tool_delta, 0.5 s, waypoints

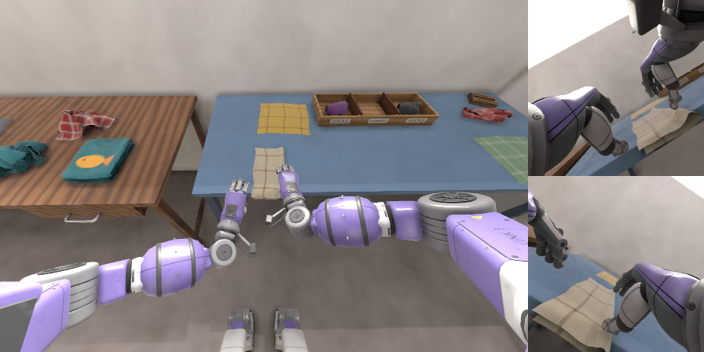R 60 544 369, -10 81 58, -3 -59 81, 54, tips 15 13 125, 21 82 125, 4 83 125, -12 84 121. L -65 546 320, 15 62 77, -6 78 -62, 45, tips 15 -17 124, 21 -77 126, 4 -77 126, -13 -78 122. Base. Head 0 54. Camera 600, 0 81 59, 100 0 0

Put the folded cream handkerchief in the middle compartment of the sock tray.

R496458498471519488493t500502500i500498500m500496500r500495500 L535510524504516503503t500502500i500498500m500500500r500499500 B500500500 E500500
